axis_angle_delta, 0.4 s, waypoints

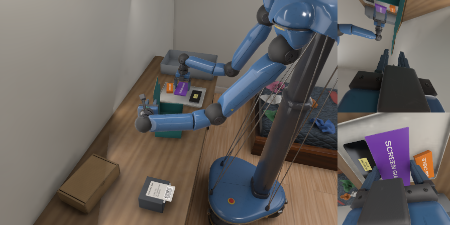R 514 -328 67, 0 0 -100, 100 -9 0, 84. L 616 156 270, 8 -98 -21, 100 9 -3, 29. Base. Camera 354 1120 1004, 14 -77 -63, -98 -18 1

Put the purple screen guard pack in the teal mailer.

right position: 1.3 15.1 5.3; rotation: 0.00 -0.72 0.70 9.6; gripper: 8.1
left position: 0.0 0.0 0.0
base: 0.0 0.0 0.0
